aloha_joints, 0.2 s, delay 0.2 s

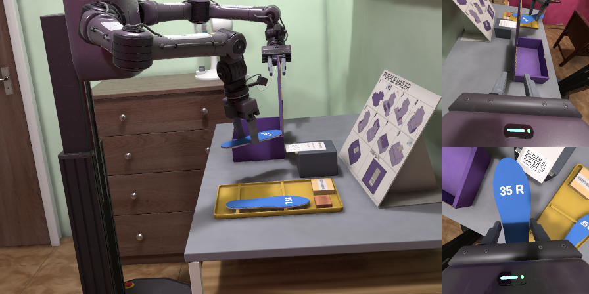R joints 70 62 -79 106 -75 -12 95, 474 -259 126, 14 11 -98, 58 -81 -1, 63. L joints 86 46 -96 53 -73 57 12, 587 245 225, -3 -81 -59, -100 1 3, 36. Torso joints 840. Base. Camera 524 -1803 567, -8 95 -29, 99 6 -9
[1.508, 0.795, -1.677, 0.919, -1.280, 0.992, 0.209, 0.33, 1.224, 1.083, -1.385, 1.848, -1.316, -0.202, 1.658, 0.57, 0.840, 0.000, 0.000, 0.000]

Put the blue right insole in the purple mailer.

[1.509, 0.795, -1.678, 0.918, -1.281, 0.993, 0.208, 0.33, 1.340, 0.924, -1.524, 1.872, -1.304, -0.171, 1.557, 0.40, 0.840, 0.000, 0.000, 0.000]
